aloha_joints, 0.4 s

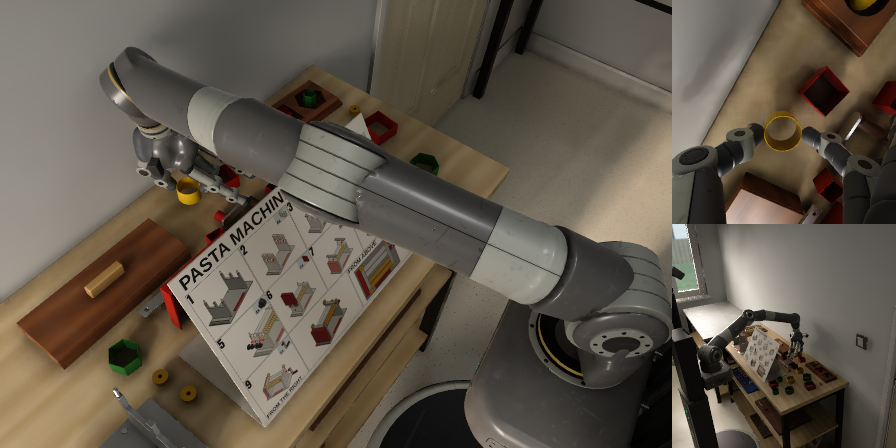R joints -22 67 -45 54 7 84 121, 783 -9 52, -2 -18 -98, -92 -38 9, 43, tips 0 -35 175, 30 120 161, 0 31 178, -30 118 163. Torso joints 753. Base. Camera 199 518 915, 27 -55 -79, -86 -50 5
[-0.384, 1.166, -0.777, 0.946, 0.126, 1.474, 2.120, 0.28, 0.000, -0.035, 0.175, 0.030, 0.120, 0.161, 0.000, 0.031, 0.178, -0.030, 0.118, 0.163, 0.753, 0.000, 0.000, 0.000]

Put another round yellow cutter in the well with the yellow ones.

[-0.386, 1.086, -0.795, 0.992, 0.085, 1.517, 2.067, 0.19, 0.000, -0.034, 0.176, 0.030, 0.116, 0.163, 0.000, 0.028, 0.177, -0.030, 0.120, 0.161, 0.753, 0.000, 0.000, -0.001]
